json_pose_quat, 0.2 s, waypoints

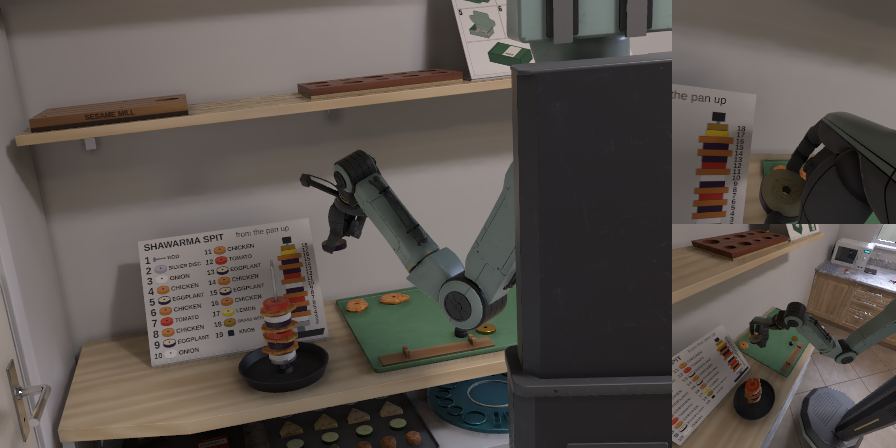R 503 450 1120, 9 35 -93, 99 -16 4, 30, tips 22 23 133, 21 90 134, 8 54 76, -13 51 68. Base. Camera -1034 226 1617, 95 13 -28, 11 -99 -9
{"arm": {"position": [0.503, 0.450, 1.120], "rotation": [0.104, -0.746, -0.640, -0.152], "gripper": 0.030, "thumb": [0.022, 0.023, 0.133], "index": [0.021, 0.090, 0.134], "middle": [0.008, 0.054, 0.076], "ring": [-0.013, 0.051, 0.068]}, "base": [0.000, 0.000, 0.000]}

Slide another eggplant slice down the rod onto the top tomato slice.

{"arm": {"position": [0.465, 0.482, 1.145], "rotation": [0.114, -0.722, -0.667, -0.146], "gripper": 0.027, "thumb": [0.021, 0.024, 0.133], "index": [0.021, 0.088, 0.134], "middle": [0.008, 0.054, 0.077]}}
